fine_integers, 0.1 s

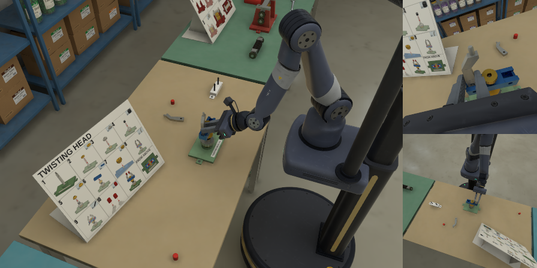R 475 158 155, 85 -1 -52, 0 -100 1, 21. Base. Camera 152 1077 1152, 24 -64 -73, -94 -35 0
47523,15793,15483,27329,-20,15335,2053,0,0,0

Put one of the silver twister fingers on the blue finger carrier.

47417,15736,15528,27298,0,15361,152,2,-11,-2
